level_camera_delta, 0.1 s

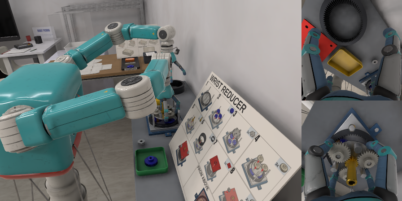R 20 456 827, -1 100 1, 99 1 11, 95, tips 0 -57 124, 49 0 123, 0 51 123, -51 0 123. L 59 400 1106, -1 100 0, 100 1 9, 126, tips 0 84 116, 84 0 117, 0 -83 117, -84 0 116. Base. Camera 510, -3 43 90, 100 8 0

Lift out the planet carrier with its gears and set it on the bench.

R500482500500500500485t500508501i485502499m500486499r514502499 L500500500t500500500i501500500m500500499r499500500 B500500500
